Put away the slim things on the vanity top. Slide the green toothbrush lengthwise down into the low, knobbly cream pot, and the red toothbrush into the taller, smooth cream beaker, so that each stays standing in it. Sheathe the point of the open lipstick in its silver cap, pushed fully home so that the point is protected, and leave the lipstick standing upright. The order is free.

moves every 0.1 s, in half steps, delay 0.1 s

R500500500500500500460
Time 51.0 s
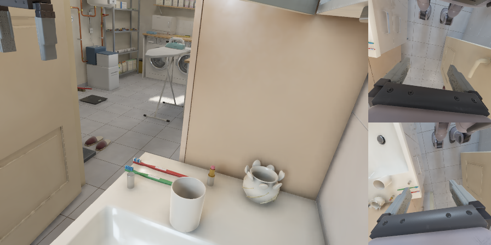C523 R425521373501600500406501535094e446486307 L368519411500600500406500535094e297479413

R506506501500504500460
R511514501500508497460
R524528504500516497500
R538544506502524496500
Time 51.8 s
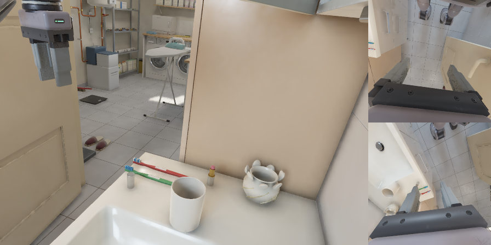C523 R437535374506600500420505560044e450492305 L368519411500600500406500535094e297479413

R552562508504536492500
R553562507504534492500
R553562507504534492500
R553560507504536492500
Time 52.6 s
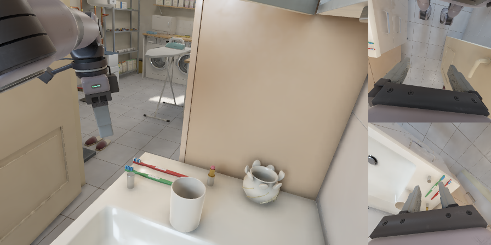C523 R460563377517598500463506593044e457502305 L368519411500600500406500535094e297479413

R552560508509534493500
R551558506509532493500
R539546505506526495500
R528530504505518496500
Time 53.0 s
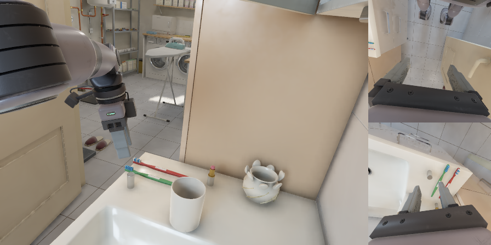C523 R471576378522597501487502599044e460507307 L368519411500600500406500535094e297479413

R514516502503510498500
R506506501
hold
hold
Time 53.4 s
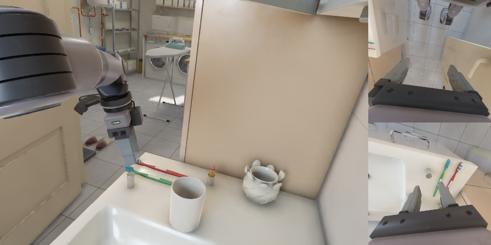C523 R474579379524597502493500600044e461508308 L368519411500600500406500535094e297479413

R498502501
R500512500
R500528500
R502552499
R503568498
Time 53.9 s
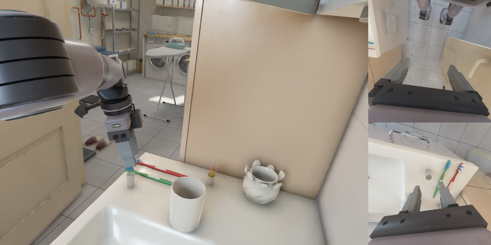C523 R474582379524597502493500600044e461510308 L368519411500600500406500535094e297479413

R503566498
R501550502
R501534502
R500522500
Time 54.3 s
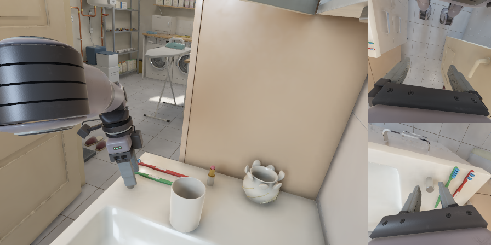C523 R474595379524597502493500600044e463515311 L368519411500600500406500535094e297479413

R500512500
hold
hold
R500500500499500498460
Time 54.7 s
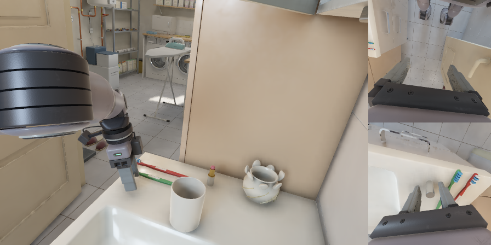C523 R474598379524597502493500600044e464516311 L368519411500600500406500535094e297479413

R500500500499500498460
R500500500500500500460
hold
hold
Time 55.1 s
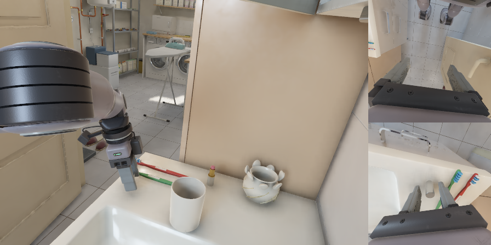C523 R474598379524597501493500600044e464516312 L368519411500600500406500535094e297479413

hold
hold
hold
R500500500500500500460
R500500500500500500481
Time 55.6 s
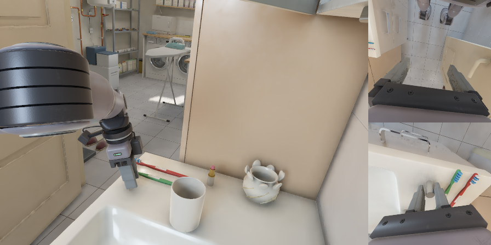C523 R474598379524597502493500600019e464516312 L368519411500600500406500535094e297479413

hold
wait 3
R500490500
R499478498
R499458498
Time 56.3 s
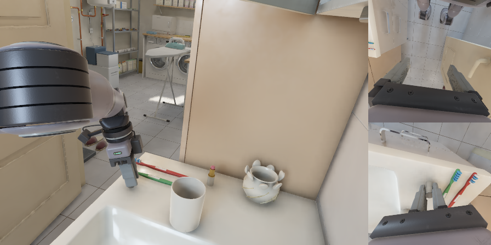C523 R474597379524597502493500600018e464516311 L368519411500600500406500535094e297479413

R500440500
R506432501
R514434502
R532454506
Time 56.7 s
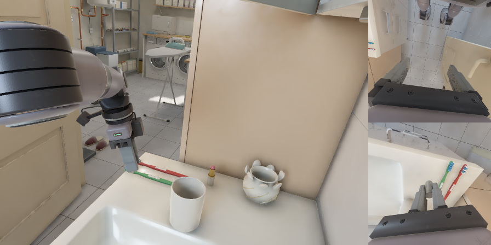C523 R475584379524597502493500600018e462511309 L368519411500600500406500535094e297479413

R553474510
R570492512500500500500
R579500514
R582504515
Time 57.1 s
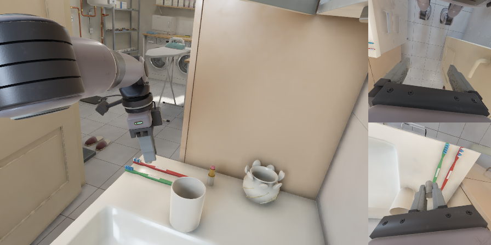C523 R487579381524597501493500600018e462510310 L368519411500600500406500535094e297479413

R583504516
R582504515502500499500
R582504515
R582506515
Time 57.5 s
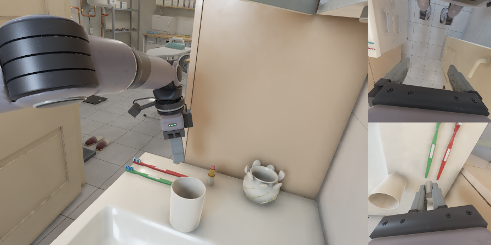C523 R506580384524597501493501600018e463510318 L368519411500600500406500535094e297479413

R581506516
R575504515502500499500
R568502513
R550502509
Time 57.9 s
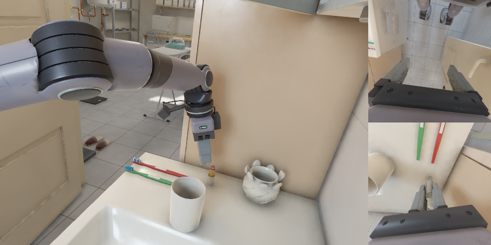C523 R522581387524597501493500600018e464512330 L368519411500600500406500535094e297479413

R531502507
R514500502
hold
R500500500
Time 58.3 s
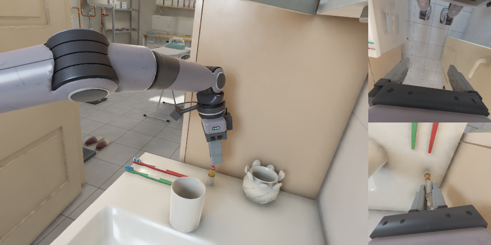C523 R528581388524597501493500600018e464515338 L368519411500600500406500535094e297479413

hold
hold
R500504497
R499510496
R499516496
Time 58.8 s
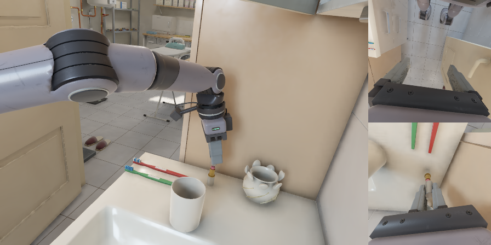C523 R528582388524597501493500600018e464515337 L368519411500600500406500535094e297479413

R500520497
R500518497
R500514500
hold
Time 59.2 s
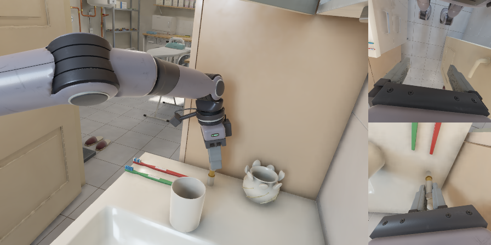C523 R528586387524597501493500600018e465516337 L368519411500600500406500535094e297479413

hold
hold
R500506500
R500514500
R500522500
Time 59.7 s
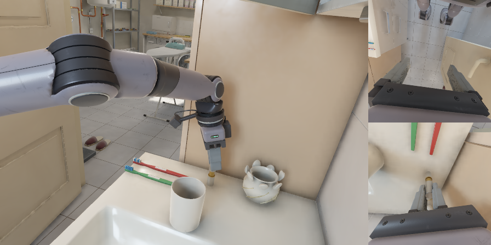C523 R528587387524597501493500600018e465516337 L368519411500600500406500535094e297479413

R500526500
R500524500
R500522500
hold
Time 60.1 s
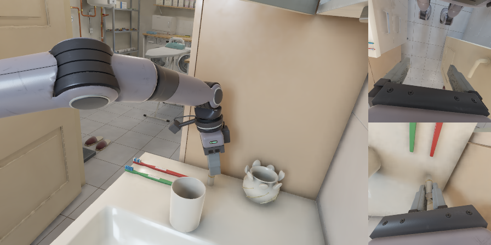C523 R528590387525597501493500600018e465518338 L368519411500600500406500535094e297479413

hold
R500518497
R500512497
R500502497
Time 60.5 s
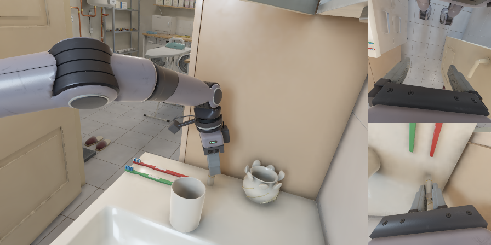C523 R528590387525597502493500600018e465518338 L367519411500600500406500535094e297479413

R499492498
R500488500
R500486500
hold
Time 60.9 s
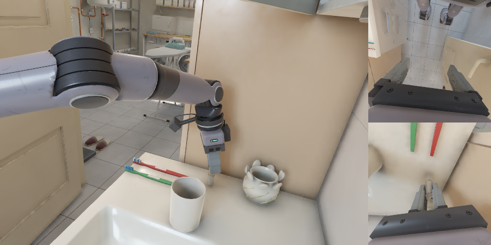C523 R528588387524597501493500600018e465517337 L368519411500600500406500535094e297479413

R500498500
hold
hold
R500504500
R500508500
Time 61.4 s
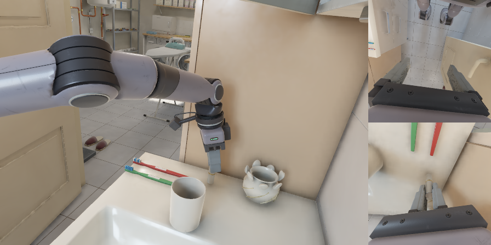C523 R528588387524597501493500600018e465517337 L368519411500600500406500535094e297479413

R500510500
R500510500500500500522
hold
hold
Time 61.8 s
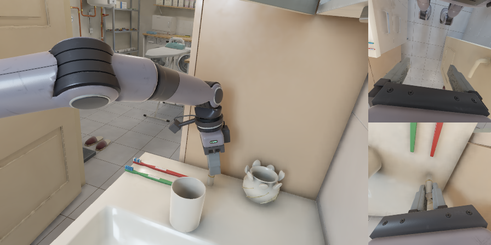C523 R528590387524597501493500600018e465517338 L368519411500600500406500535094e297479413

hold
hold
hold
R500498500
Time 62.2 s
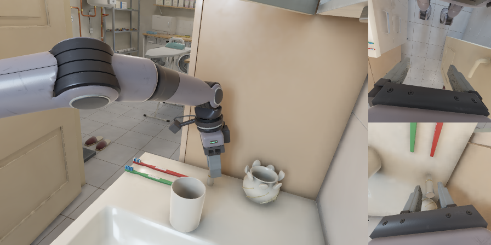C523 R528590387524597501493500600040e465517338 L368519411500600500406500535094e297479413

R500484500
R498468501500500500490
R488452501500502500500
R474448502498506497500
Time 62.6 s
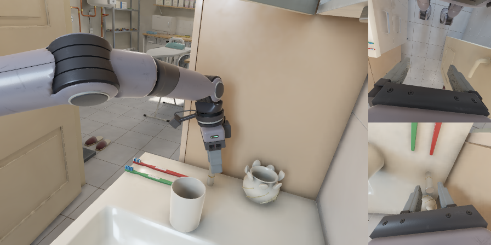C523 R528585387524597501493500600040e465516337 L368519411500600500406500535094e297479413

R445472504497514492500
R415502508496522488500e490464467
R398520508495526484500e488466479
R393524509495526484500
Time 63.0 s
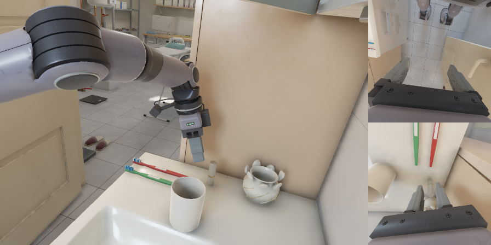C523 R514581388531595496506502600030e463508331 L368519411500600500406500535094e297479413

R387524511497526482500
R389524510498528484500
R398522508499526486500
R414520506499520486500e481484547
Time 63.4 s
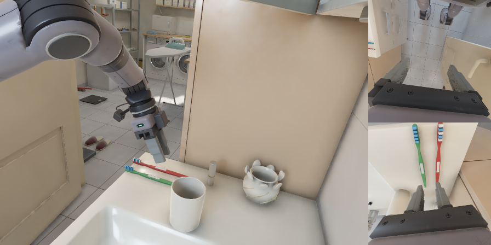C523 R490586391542590487525502597030e458499335 L368519411500600500406500535094e297479413

R438514505500514490500e492500532
R462510504499510496500e499506518
R481506502499506498500e502506509
hold
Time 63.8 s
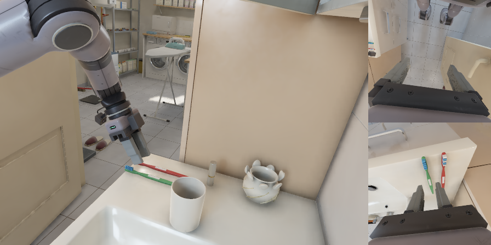C523 R478589392547587483534500594030e456498343 L368519411500600500406500535094e297479413

R500500500
hold
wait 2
R506508498
R512520496
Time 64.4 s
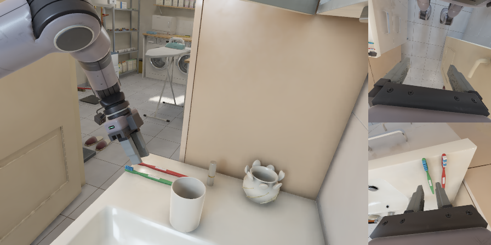C523 R478589392547587482535500594030e456498343 L368519411500600500406500535094e297479413

R518532491500498500500
R523538490
R521536491
R515530493
